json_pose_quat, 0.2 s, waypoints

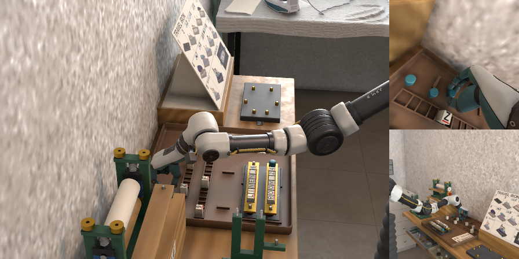R 649 -446 886, 0 0 -100, 85 -53 0, 15, tips 15 31 124, 24 60 126, 6 62 125, -10 40 66, -22 39 60. Base. Camera 1065 734 1874, -33 -77 -54, -92 40 -1
{"arm": {"position": [0.649, -0.446, 0.886], "rotation": [0.002, 0.873, 0.487, 0.000], "gripper": 0.015, "thumb": [0.015, 0.031, 0.124], "index": [0.024, 0.060, 0.126], "middle": [0.006, 0.062, 0.125], "ring": [-0.010, 0.040, 0.066], "little": [-0.022, 0.039, 0.060]}, "base": [0.000, 0.000, 0.000]}

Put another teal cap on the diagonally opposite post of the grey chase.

{"arm": {"position": [0.648, -0.446, 0.885], "gripper": 0.012, "thumb": [0.015, 0.032, 0.124], "index": [0.024, 0.058, 0.125], "middle": [0.006, 0.058, 0.125], "ring": [-0.010, 0.041, 0.066], "little": [-0.021, 0.039, 0.060]}}
